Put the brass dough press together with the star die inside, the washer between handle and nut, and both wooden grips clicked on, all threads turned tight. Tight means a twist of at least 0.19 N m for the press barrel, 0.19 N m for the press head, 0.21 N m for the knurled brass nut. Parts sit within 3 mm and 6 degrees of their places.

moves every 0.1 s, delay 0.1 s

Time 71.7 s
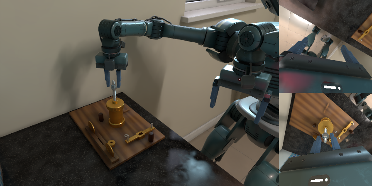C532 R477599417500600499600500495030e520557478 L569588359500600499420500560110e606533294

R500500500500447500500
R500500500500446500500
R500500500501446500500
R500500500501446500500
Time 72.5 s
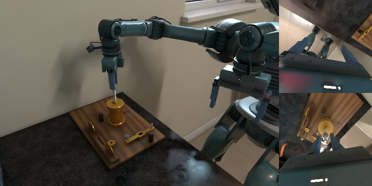C532 R477599417500600499502501600030e520557477 L569588359500600499420500560110e606533294

R500500500500446500500e499499499
R500499499500446500500
R500500500501446501500
R500501500501446500500
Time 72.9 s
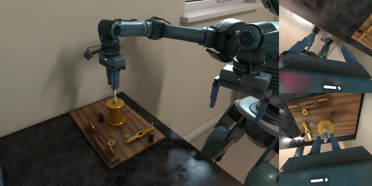C532 R477599417500600499421501562030e520558477 L569588359499600499420500560110e606533294

R500500500501446500500e500500500
R500500500501446500500
R500500500500447500500
R500500500500447500500e500498500
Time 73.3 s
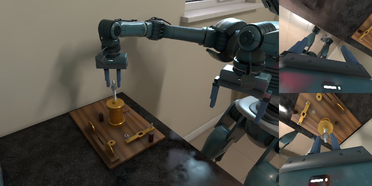C532 R477599417500600499401500485030e520558477 L569588359500600499420500560110e606533294

R500500500501446501500
R500500500501447501500
R500500500501451500500
R500500500500459500500
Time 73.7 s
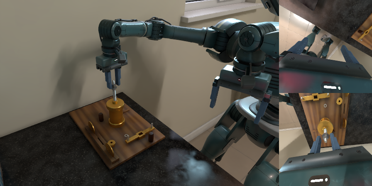C532 R477599417500600499442499419030e520558477 L569588359500600499420500560110e606533294

R500500500500476500500
hold
hold
hold
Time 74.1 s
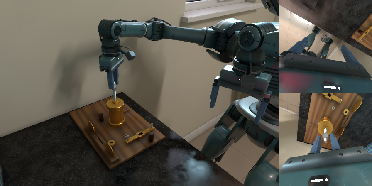C532 R477599417500600499468499405030e520559477 L569588359500600499420500560110e606533294

R500500500500499500470
R500500500500498500500
R499500500500500500500
R499500500500504500500
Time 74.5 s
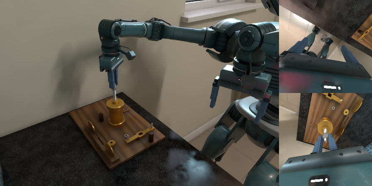C532 R477599417500600499469499405017e520559477 L569588359500600499420500560110e606533294

R500501500500518500500e500498500
R500502500500534500500
R500502500499545500500
R500503500499551500500e501499502
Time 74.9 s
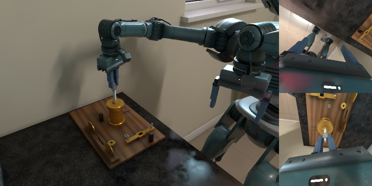C532 R477599417500600500431500428016e520559477 L569588359499600499420500560110e606533294

R500504500499554500500
R500505500499555500500
R499505500499555500500
R499505500498554500500e500500502
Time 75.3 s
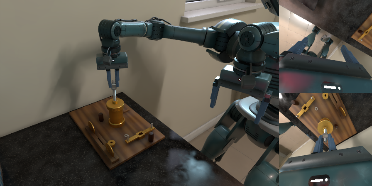C532 R477599417500600500400500501016e520558477 L569588359500600499420500560110e606533294

R500505500499554500500e501499503
R500505501499554500500e501500503
R500505500499554500500
R500505500499554500500
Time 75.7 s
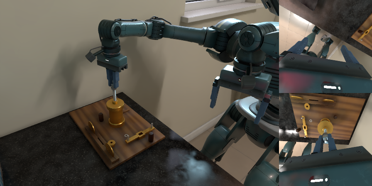C532 R477600417500600499425500566016e520557477 L569588359500600499420500560110e606533294

R500505500499554499500
R500505500499555499500e500501501
R500505500499555500500e500498501
R500505500499554500500
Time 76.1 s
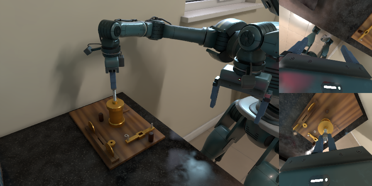C532 R477600417500600500498500600016e520558477 L569588359499600499420500560110e606533294

R500505500499554500500
R500505500499554499500
R500504500498554500500e500500502
R500505500498554500500e501500504
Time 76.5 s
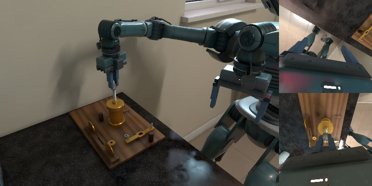C532 R477600417500600500571500570016e520558477 L569588359499600499420500560110e606533294

R500505500499555500500e500501501
R500506500499554500500e500501501
R500506500499548500500e501501503
R500506500499540500500
